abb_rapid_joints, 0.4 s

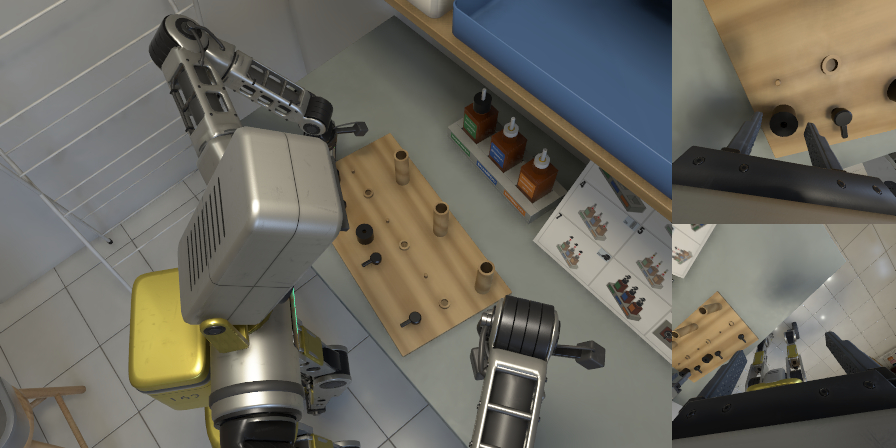R joints 128 38 -99 104 -58 97 -114, 379 -138 1209, 0 0 -100, 0 -100 0, 110. L joints 54 115 -98 129 73 -49 10, 171 449 885, 0 0 -100, -16 -99 -1, 59. Torso joints 470. Base. Camera 242 -325 2049, -6 48 -88, 98 -12 -13
T_ROB_R: MoveAbsJ [128.0,38.2,-99.5,104.3,-57.8,96.7,-114.4], vmax, fine, tool0;
T_ROB_R: g_MoveTo 110.0;
T_ROB_L: MoveAbsJ [53.5,115.0,-97.6,129.3,73.3,-49.0,10.5], vmax, fine, tool0;
T_ROB_L: g_MoveTo 59.3;
Set_torso [470.5];
Set_base [0.0,0.0,0.0];

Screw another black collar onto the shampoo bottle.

T_ROB_L: MoveAbsJ [52.6,112.2,-100.1,127.3,70.2,-46.1,12.8], vmax, fine, tool0;
